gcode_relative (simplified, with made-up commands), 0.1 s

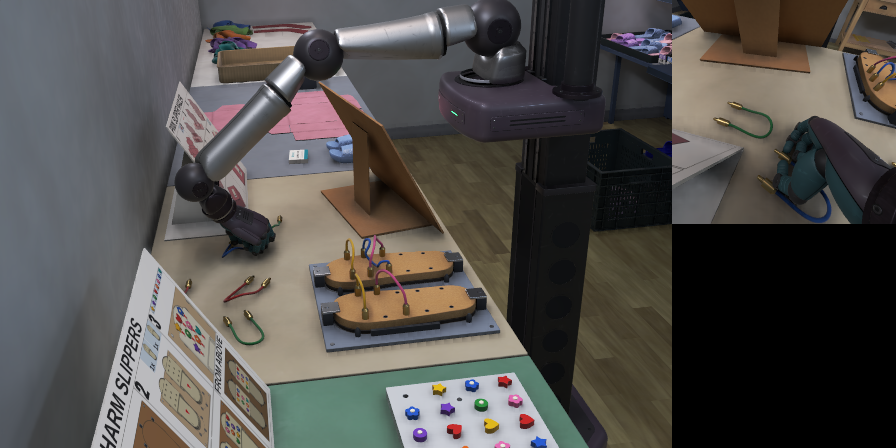R 582 -20 -2, 10 -45 -89, -98 10 -16, 3, tips 17 34 107, 19 61 107, 6 43 74, -10 40 66, -21 39 59. Base. Camera 547 1405 689, -10 -90 -42, -99 13 -4

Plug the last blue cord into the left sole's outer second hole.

G91 G1 X0.0 Y0.0 Z0.0 A0.0 B0.0 C0.0 S0.3
